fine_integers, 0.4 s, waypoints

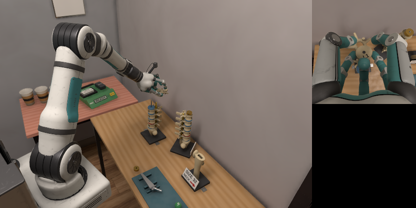R 702 184 333, 69 -26 -67, -72 -36 -60, 42, tips 0 -39 147, 37 -12 147, 14 23 155, 12 -17 93, -26 -7 155. Base. Camera -75 -541 963, 60 57 -56, 70 -72 1
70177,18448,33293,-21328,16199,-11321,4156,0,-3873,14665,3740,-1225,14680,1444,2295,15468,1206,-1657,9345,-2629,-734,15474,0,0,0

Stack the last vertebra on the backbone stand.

67640,26917,30973,-18984,19183,-13381,2651,0,-3871,14668,3715,-1223,14672,478,1450,15081,1206,-1663,9319,-1568,-85,15105,-4,8,1
